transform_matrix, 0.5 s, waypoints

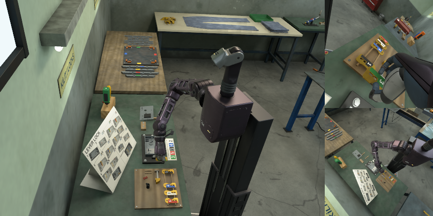R 236 -213 56, -1 0 -100, 23 97 0, 12, tips 14 22 91, 15 56 92, 5 37 54, -8 35 49, -18 35 44. Base. Camera 721 871 1270, -32 -75 -58, -94 34 7
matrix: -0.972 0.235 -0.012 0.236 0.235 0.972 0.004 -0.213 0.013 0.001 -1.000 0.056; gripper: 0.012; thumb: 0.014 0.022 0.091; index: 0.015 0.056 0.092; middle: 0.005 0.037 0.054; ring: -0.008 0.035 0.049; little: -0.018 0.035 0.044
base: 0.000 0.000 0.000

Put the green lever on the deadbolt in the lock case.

matrix: -0.978 0.210 -0.013 0.246 0.210 0.978 0.004 -0.325 0.013 0.001 -1.000 0.044; gripper: 0.000; thumb: 0.014 0.025 0.089; index: 0.015 0.051 0.090
